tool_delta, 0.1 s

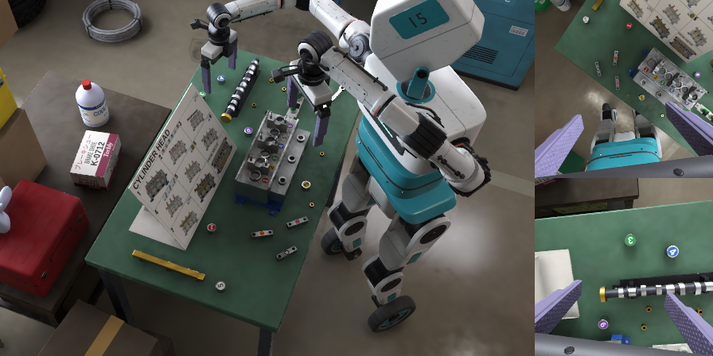R -94 1556 1448, -1 100 -4, 56 3 83, 128. L 146 1236 1007, 0 100 0, -45 0 90, 128. Base. Camera 2517, 3 83 56, 100 -4 0

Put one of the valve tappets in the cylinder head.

R500494527497501503500 L500500500 B500500500
